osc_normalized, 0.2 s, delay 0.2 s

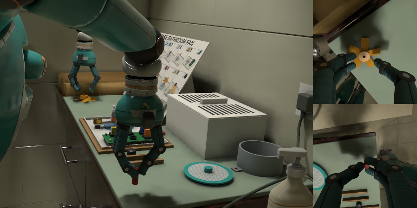R 335 -363 70, 0 -1 -100, -100 8 0, 0, tips 0 -10 145, 12 8 146, -12 8 146. L 363 385 63, 0 0 -100, 82 -57 0, 37, tips 0 28 146, 12 -26 146, -12 -26 147. Base. Camera 128 -963 362, 36 90 -25, 93 -35 6

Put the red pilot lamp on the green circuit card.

[0.079, 0.264, 0.007, 0.000, 0.003, 0.167, 1.00, 0.000, 0.000, 0.000, 0.000, 0.000, 0.000, 0.000, 0.000, 0.000, 0.000, 0.000, 0.000, 0.000, 0.000, 0.000, 0.42, 0.000, 0.000, 0.000, 0.000, 0.000, 0.000, 0.000, 0.000, 0.000, 0.000, 0.000, 0.000]
